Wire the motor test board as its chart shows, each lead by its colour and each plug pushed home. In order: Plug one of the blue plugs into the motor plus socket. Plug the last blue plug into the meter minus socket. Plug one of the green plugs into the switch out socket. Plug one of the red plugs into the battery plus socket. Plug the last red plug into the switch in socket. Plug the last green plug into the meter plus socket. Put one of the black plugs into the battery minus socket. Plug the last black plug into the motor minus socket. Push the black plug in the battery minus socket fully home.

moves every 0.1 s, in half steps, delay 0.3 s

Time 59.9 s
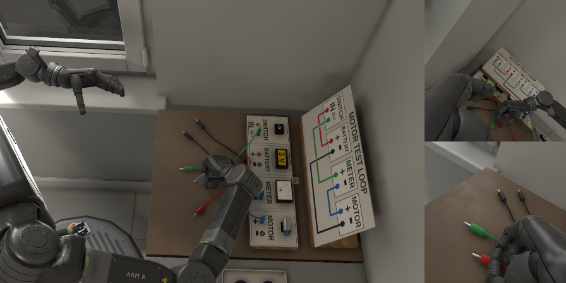C559 R514798393469595495484500599000t518539607i520550608m506544574r490541566l479539559e503741303 L441753428559515421420506441096t515512623i521394624m504394625r487393622l472396602e320759426

R502500499498498513500t500490501i498515500
R500500500499498515500
R500502500499498517500t500496500
R500502500499498515500t500499499
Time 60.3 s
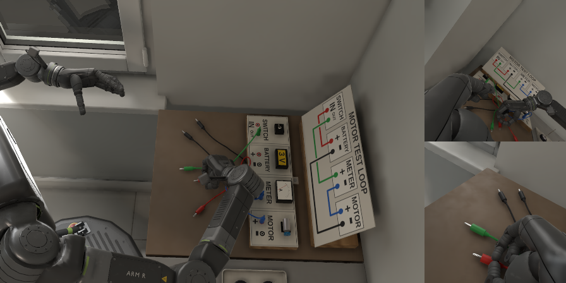C559 R513798393465594494483500599000t518535607i519555608m506544574r490541566l479539559e503741305 L441753428559515421420506441096t515512623i521394624m504394625r487393622l472396602e320759426

R498504501497498511500
R500506500499498509500
R500508500
R500508500
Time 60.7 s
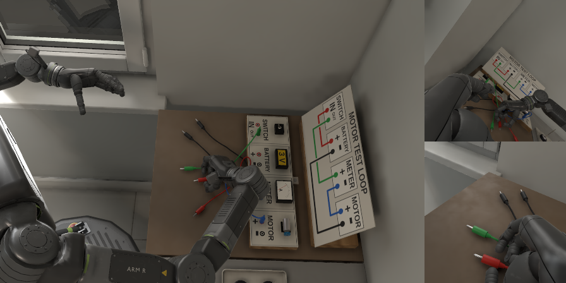C559 R513799393455589492482499598012t518528607i518566608m506544574r490541566l479539559e502742309 L441753428559515421420506441096t515512623i521394624m504394625r487393622l472396602e320759426

R500506500l500501500
R500504500
hold
hold
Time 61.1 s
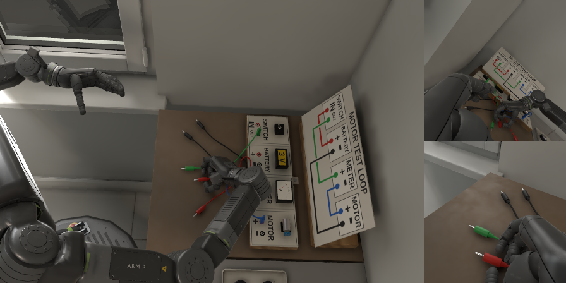C559 R513800393452587491481499598012t518528607i518566608m506544574r490541566l479539559e502743312 L441753428559515421420506441096t515512623i521394624m504394625r487393622l472396602e320759426

Rt500501500i500499500
Rt500505500i500495500
hold
Ri500495500l500499500
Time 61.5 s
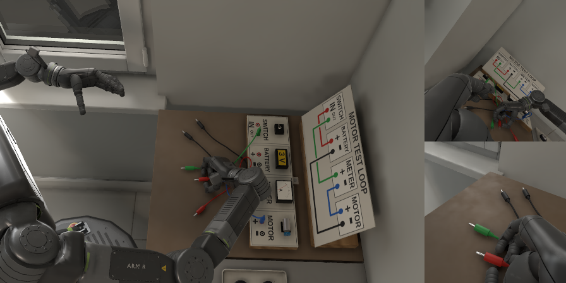C559 R513801393452587491481499598012t518528607i518566608m506544574r490541566l479540559e502743312 L441753428559515421420506441096t515512623i521394624m504394625r487393622l472396602e320759426

Ri501495500
R501500497t500501500i501495500
Rt500502500i501495500
Rt500503500i500495500
